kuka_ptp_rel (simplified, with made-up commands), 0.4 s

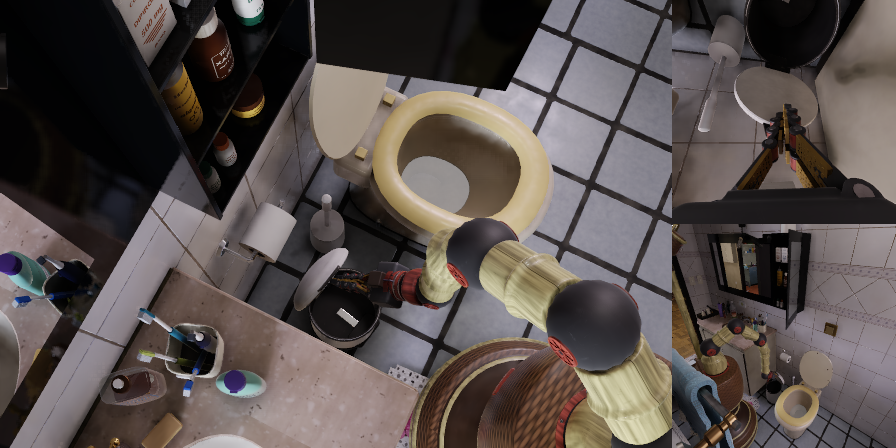R joints 12 58 65 59 -35 -46 -2, 586 0 400, 64 28 -71, -41 91 0, 0. Torso joints 120. Camera 397 268 2135, 16 -20 -97, -78 -63 0

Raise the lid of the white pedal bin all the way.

PTP_REL {A1 -1.34, A2 0.94, A3 -3.55, A4 -1.72, A5 -1.21, A6 3.50, A7 3.56}
GRIP(0.9)
